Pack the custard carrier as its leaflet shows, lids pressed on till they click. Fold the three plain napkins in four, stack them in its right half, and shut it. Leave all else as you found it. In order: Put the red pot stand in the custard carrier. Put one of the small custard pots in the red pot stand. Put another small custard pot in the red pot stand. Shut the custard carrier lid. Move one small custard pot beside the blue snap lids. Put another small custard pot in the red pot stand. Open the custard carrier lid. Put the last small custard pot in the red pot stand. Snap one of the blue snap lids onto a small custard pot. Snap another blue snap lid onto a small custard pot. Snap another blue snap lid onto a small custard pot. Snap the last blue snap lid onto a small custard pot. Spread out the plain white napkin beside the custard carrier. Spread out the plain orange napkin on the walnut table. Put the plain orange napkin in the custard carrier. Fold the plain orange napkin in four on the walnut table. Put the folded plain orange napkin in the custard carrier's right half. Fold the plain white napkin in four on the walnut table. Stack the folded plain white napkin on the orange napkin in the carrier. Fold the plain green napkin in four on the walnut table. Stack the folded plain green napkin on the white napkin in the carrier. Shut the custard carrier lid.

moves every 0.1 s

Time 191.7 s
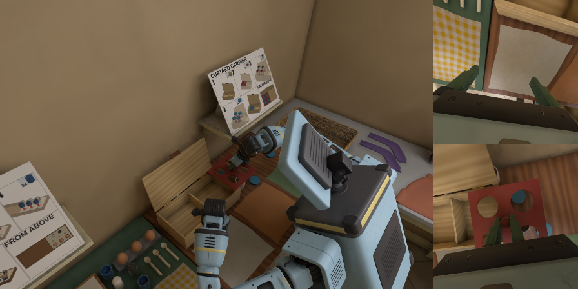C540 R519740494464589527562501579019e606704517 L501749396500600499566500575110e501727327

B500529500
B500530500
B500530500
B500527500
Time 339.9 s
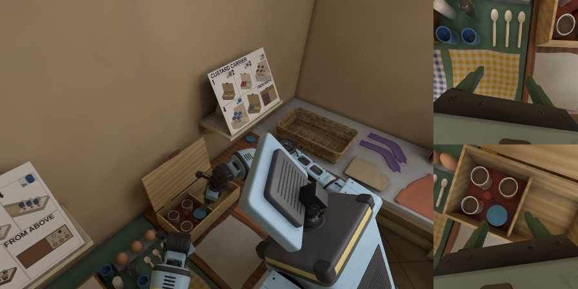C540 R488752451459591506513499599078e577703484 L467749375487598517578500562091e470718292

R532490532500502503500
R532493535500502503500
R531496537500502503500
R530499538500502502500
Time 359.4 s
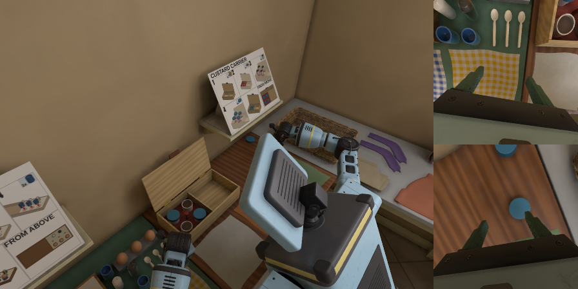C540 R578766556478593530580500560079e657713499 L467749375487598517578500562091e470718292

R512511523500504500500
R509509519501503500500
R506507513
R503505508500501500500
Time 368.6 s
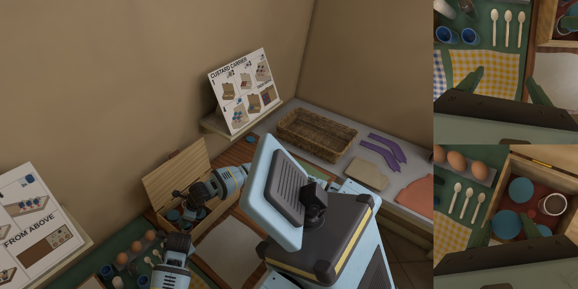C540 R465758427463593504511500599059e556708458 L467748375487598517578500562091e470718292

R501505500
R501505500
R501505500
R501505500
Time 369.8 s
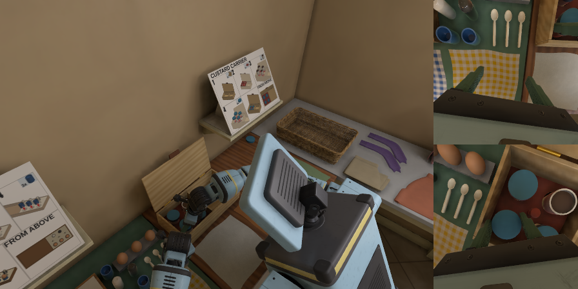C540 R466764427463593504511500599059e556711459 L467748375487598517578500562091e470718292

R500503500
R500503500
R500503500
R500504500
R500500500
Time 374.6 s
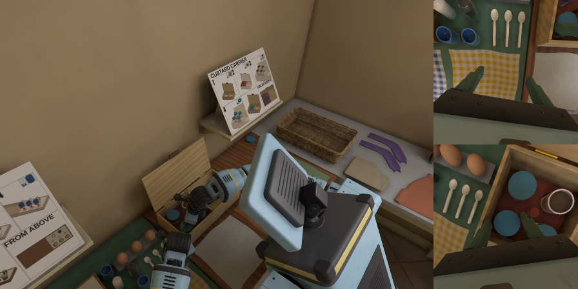C540 R466761427462593504511500599063e556709460 L467748375487598517578500562091e470718292

R504480504500501500500
R509481510500501500503
R518485517500502500500
R525488524500503501506
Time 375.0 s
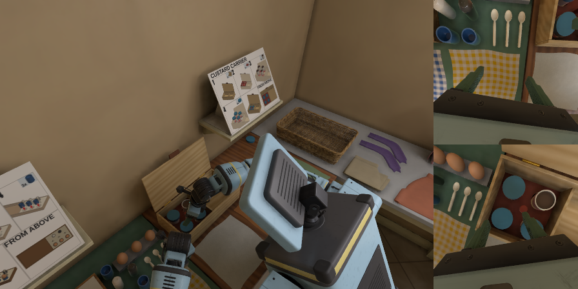C540 R471753431462592505513500599069e560705465 L467749375487598517578500562091e470718292

R531490530500503501500
R535492533500504501504
R535494535500505501500
R535496535500505501500
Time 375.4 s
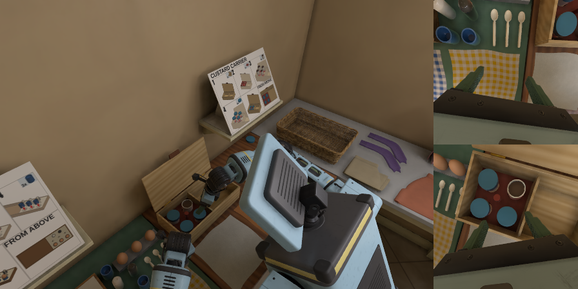C540 R485749446460592508519500598079e574702481 L467748375487598517578500562091e470718292

R535498536501506501500
R535500537501507501500
R534501537501508501500
R534502537501509501500
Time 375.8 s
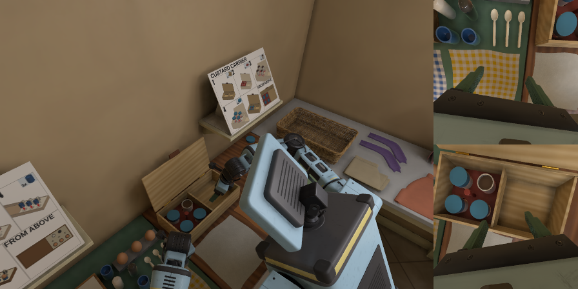C540 R500749462459590513529499596079e591702493 L467748375487598517578500562091e470718292

R534502537501509501500e540500518
R534502538500509502500e540500515
R533502538500508502500
R533502537501508501500
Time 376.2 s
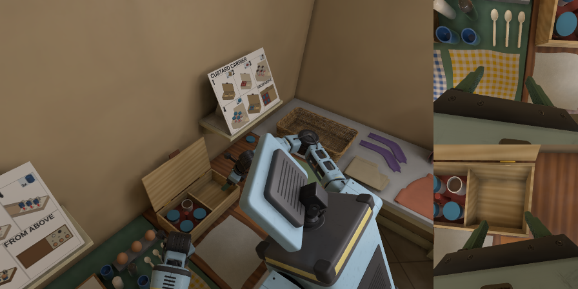C540 R515750479459589519542500591079e609703500 L467748375487598517578500562091e470718292

R534502537501509501500
R534502538501509502500
R533502538501509502500
R532503539501509501500e537504501
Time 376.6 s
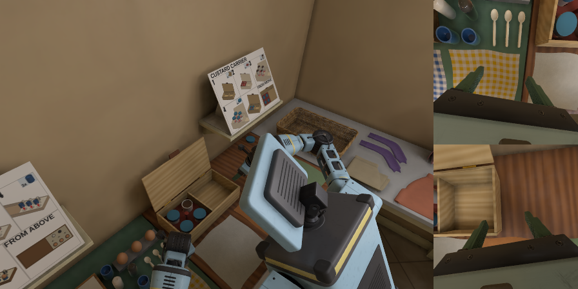C540 R528750494459588525552500585079e627706503 L467749375487598517578500562091e470718292

R528506541502510501500e532504500
R524508542502511502500e527506499
R520511544502511502500e521507498
R518513546502512501500
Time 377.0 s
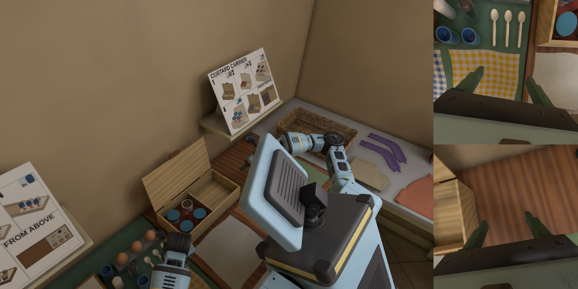C540 R541754515462586535566500575079e640708503 L467748375487598517578500562091e470718292

R516514547502512501500
R515514547502512502500
R516514547502512502500
R516513546502512501500
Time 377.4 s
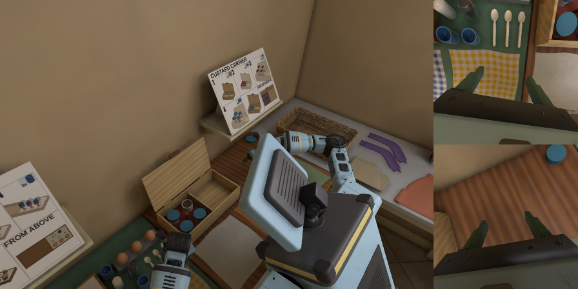C540 R547760533466584542578499563079e643712502 L467748375487598517578500562091e470718292

R514512541502511501500
R511510534502509501500e500502500
R508507524502507501500e499500500
R505504515501504501500
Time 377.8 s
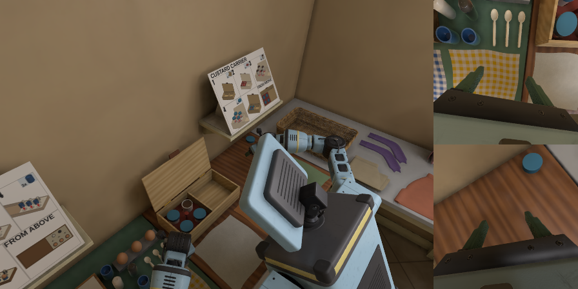C540 R553765550472583549586499550079e643713502 L467749375487598517578500562091e470718292

R503502507
hold
hold
hold
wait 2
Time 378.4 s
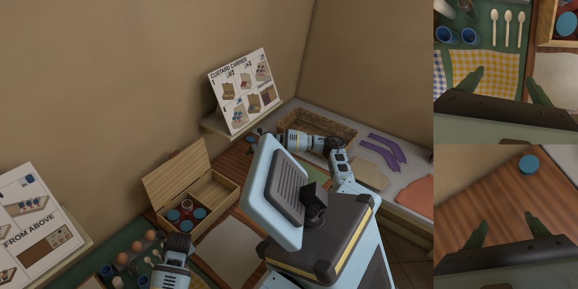C540 R554765553473582550588500548079e643714502 L467749375487598517578500562091e470718292

B500495500
B500488500
B500480500
B500474500
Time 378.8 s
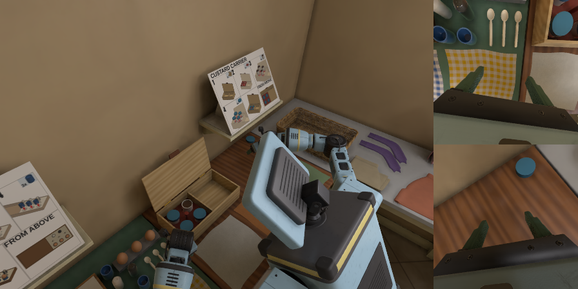C540 R557765556473582550588500548079e646714506 L470749378487598517578500562091e473718295

B500471500
B500471500
B500474500
B500480500
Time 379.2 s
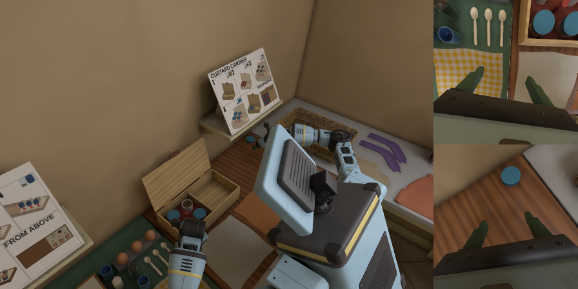C540 R565765566473582550588500548079e654714515 L478748388487598517578500562091e482718305

B500488500
B500495500
hold
hold
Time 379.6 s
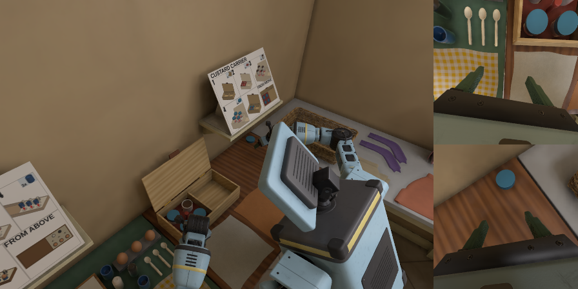C540 R568765568473582550588500548079e657714518 L480748390487598517578500562091e484718307

hold
hold
R500500501
R499501503
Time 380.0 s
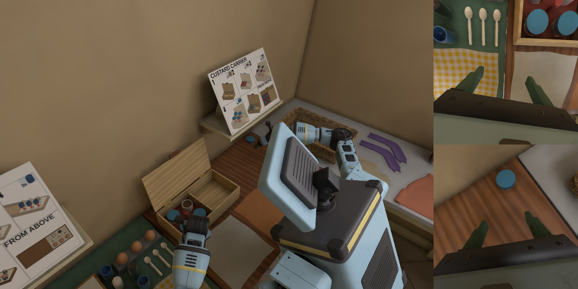C540 R567765569473582550588500548079e656714518 L480748390487598517578500562091e484718307

R497502507500501500500
R494503514500502500500
R493504521500503500500
R491505526500503500500
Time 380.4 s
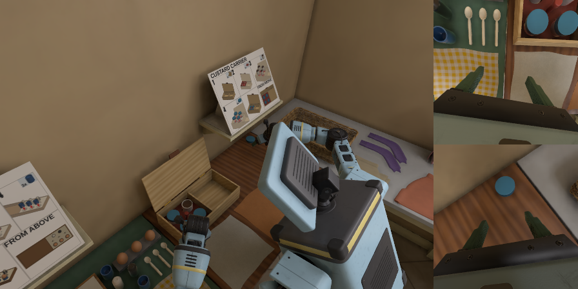C540 R565767576474582551589500545079e652714519 L480748390487598517578500562091e484718307

R489506530500504500500
R489506532501504500500
R489506531501504500500
R490505527500504500500
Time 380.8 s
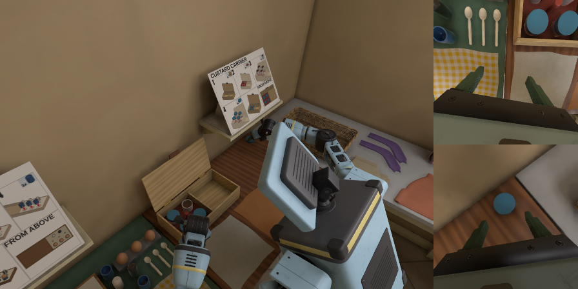C540 R560770589477582552592500540079e639716519 L480748390487598517578500562091e484718307

R491503523500503500500
R494502517501502500500
R497502510
R499501505
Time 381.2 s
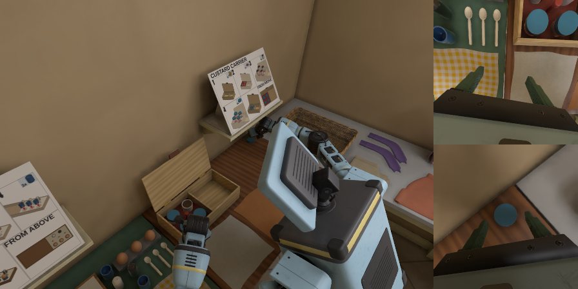C540 R557771596479582553593500538079e629718518 L480748390487598517578500562091e484718307

R500500502500501501500
hold
R500500500500500500500
hold
R500500500500500500497
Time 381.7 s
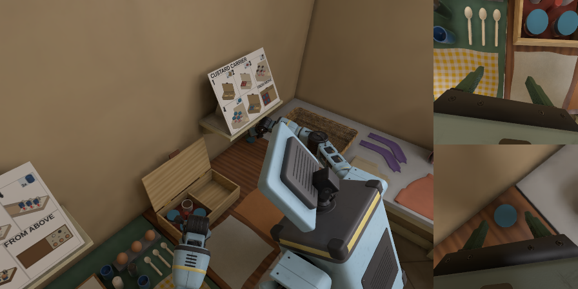C540 R557771596479582553593500537079e629718518 L480748390487598517578500562091e484718307

R499502502500500500497
R498505504
R496510507
R495513510
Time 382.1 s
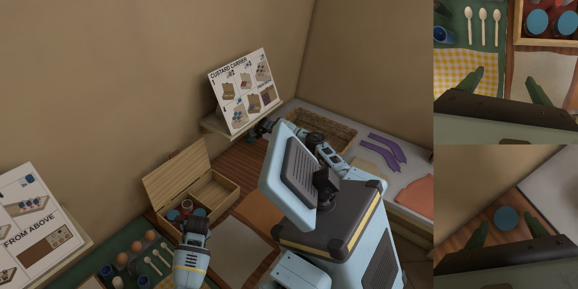C540 R556774598479582553593500537076e625720517 L480748390487598517578500562091e484718307

R495513510501500499500
R496512508501500499497
R498510505
R499508503
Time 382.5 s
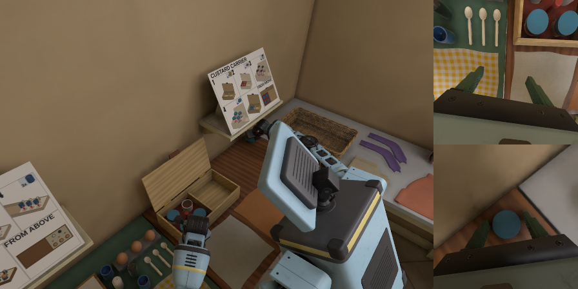C540 R555778601479582553593499537073e617723514 L480749390487598517578500562091e484718307

R499506502
hold
R500501500
hold
hold
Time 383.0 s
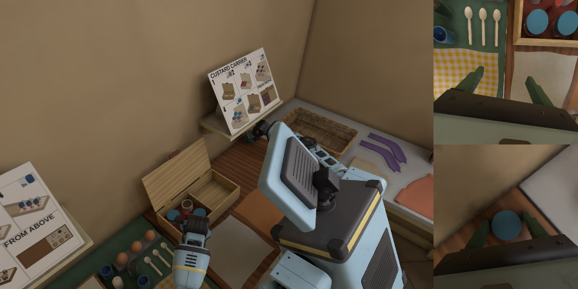C540 R555780601479582554593499537073e616724514 L480748390487598517578500562091e484718307

hold
R500500500500500500460
R500500500500500500460
R500500500500500500460
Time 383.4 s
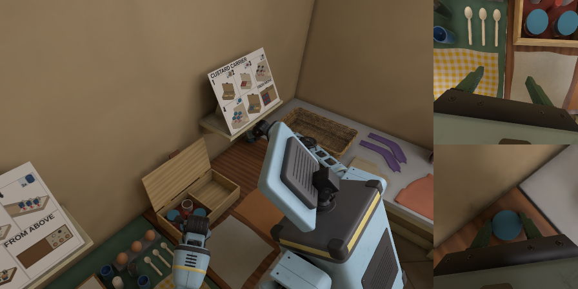C540 R555780601479582554593499537059e616724514 L480748390487598517578500562091e484718307

R500500500500500500490
R500500500500500500490
R500500500500500500490
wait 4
R500498499
R501496498
R502493496
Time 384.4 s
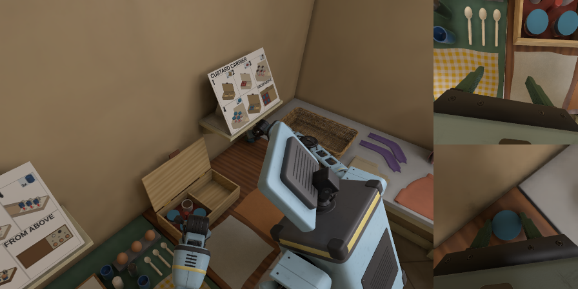C540 R555779601479582554593499537059e617724514 L480749390487598517578500562091e484718307

R503491493
R503488488500499500500
R504487483500498500500
R504488476499497501500
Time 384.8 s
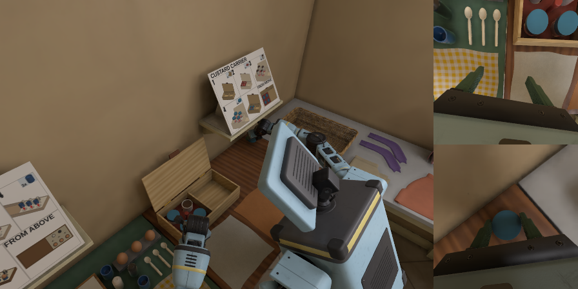C540 R556774595478582554592499539059e627720517 L480749390487598517578500562091e484718307

R504489469499495501500
R503491463499494500500
R502492460499493500500
R502493458500493500500e526491501
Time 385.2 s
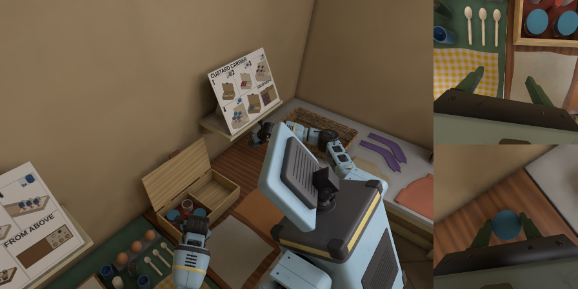C540 R558769578473582551588500547059e642717519 L480749390487598517578500562091e484718307

R502494456500492500500
R501494456499492500500
R499493456499492500500
R496492457499491500500
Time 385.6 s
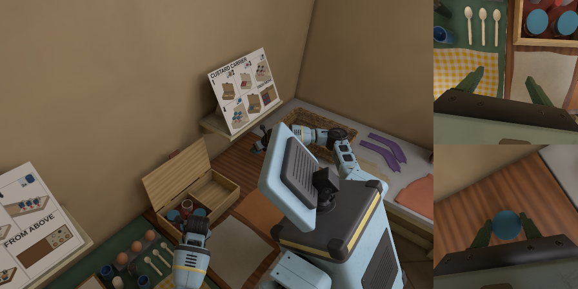C540 R558766559467581547582500558059e652714519 L480748390487598517578500562091e484718307

R492491457499490500500
R488490458499490500500
R484489458500490500500
R481489458500489500500
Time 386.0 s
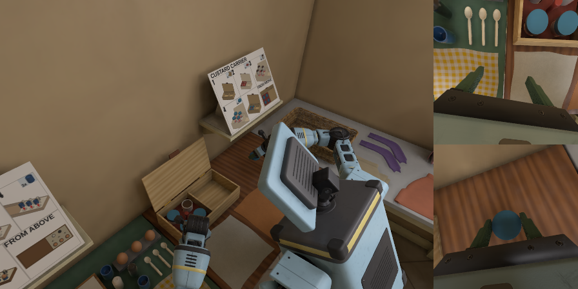C540 R554762542461582542573500568059e653713518 L480748390487598517578500562091e484718307

R480489459500488500500e489493501
R480489459500488500500e487492501
R480489458499488500500e482492500
R480489459499488499500
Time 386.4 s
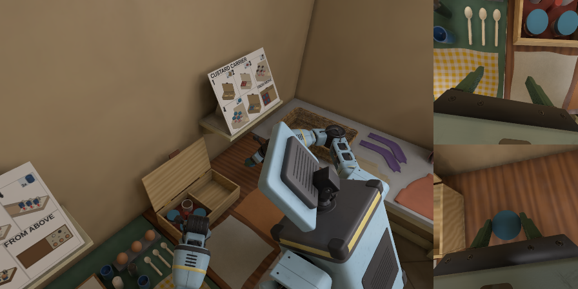C540 R545757524454582535560500580059e647710519 L480748390487598517578500562091e484717307

R479489459500488500500
R477492461500489500500
R474491462500489500500
R472493464500489500500e469494497
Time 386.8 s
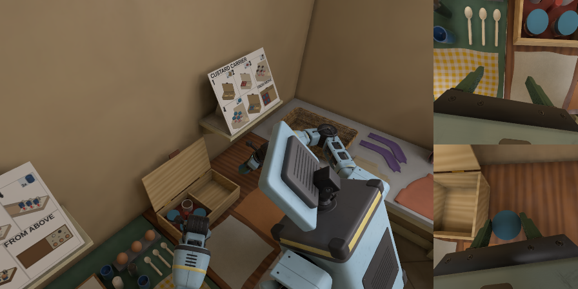C540 R533753504448582525543500590059e636708518 L480749390487598517578500562091e484717307

R470495466500489500500e467493495
R467496468500489500500e467495494
R464496469499489501500
R464499470500489501500
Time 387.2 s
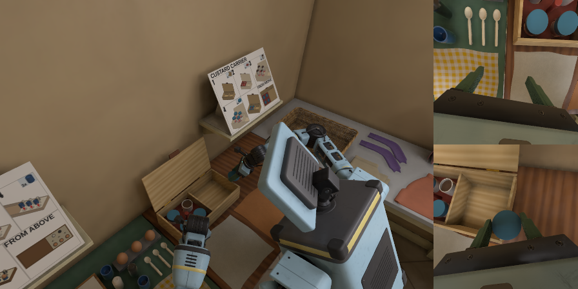C540 R518751490445582516527500596059e621706515 L480748390487598517578500562091e484718307

R465500471500489500500
R465500473500490500500
R465499475500491500500
R466500478500493501500
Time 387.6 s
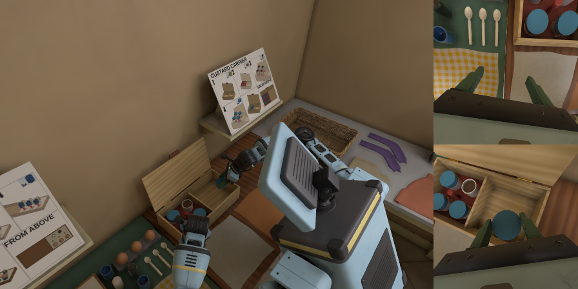C540 R503751478443582507513500599059e606706509 L480748390487598517578500562091e484718307

R467501481500494501500
R468502484500494500500
R468502486500495500500
R467502486500495501500
